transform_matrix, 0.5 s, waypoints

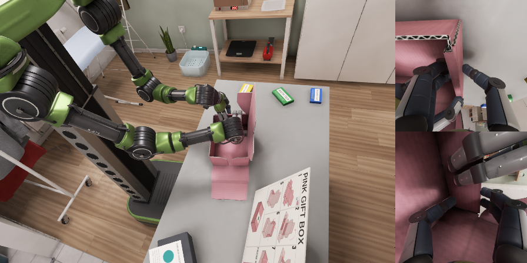R 593 115 928, -4 89 -46, -3 46 89, 43, tips 0 -18 141, 12 42 146, -12 42 146. L 548 141 920, 32 -5 -95, 5 100 -3, 6, tips 0 9 143, 12 -15 146, -12 -12 146. Base. Camera 709 -564 1769, -28 57 -78, 96 21 -19
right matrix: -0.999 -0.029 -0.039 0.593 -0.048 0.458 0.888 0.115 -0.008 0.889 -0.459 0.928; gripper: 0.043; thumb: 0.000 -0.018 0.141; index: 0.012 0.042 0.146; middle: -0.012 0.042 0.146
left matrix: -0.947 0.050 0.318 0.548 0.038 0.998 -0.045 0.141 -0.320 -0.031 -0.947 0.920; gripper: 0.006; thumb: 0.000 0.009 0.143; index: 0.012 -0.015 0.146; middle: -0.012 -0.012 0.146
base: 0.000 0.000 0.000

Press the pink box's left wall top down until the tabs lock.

right matrix: -0.999 -0.015 -0.041 0.592 -0.043 0.480 0.876 0.112 0.006 0.877 -0.481 0.912; gripper: 0.028; thumb: 0.000 -0.015 0.140; index: 0.012 0.020 0.143; middle: -0.012 0.020 0.144
left matrix: -0.947 0.050 0.317 0.548 0.038 0.998 -0.045 0.141 -0.318 -0.031 -0.948 0.919; gripper: 0.000; thumb: 0.000 0.006 0.142; index: 0.012 -0.011 0.145; middle: -0.012 -0.007 0.144
